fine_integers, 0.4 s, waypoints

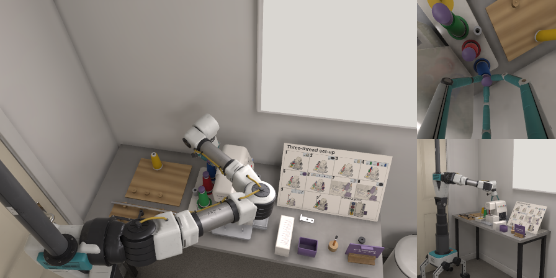R 577 -340 925, 19 5 -98, 92 34 19, 22, tips 0 -17 199, 17 9 199, -14 8 199. Base. Camera -418 -512 2281, 63 11 -77, 6 -99 -9
57722,-33958,92480,17252,24637,2222,2180,0,-1667,19917,1654,871,19863,-1439,814,19913,0,0,0

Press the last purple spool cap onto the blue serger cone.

57904,-33999,91896,17282,24659,2206,907,0,-1671,19916,1679,923,19867,-1446,767,19915,4,-12,2
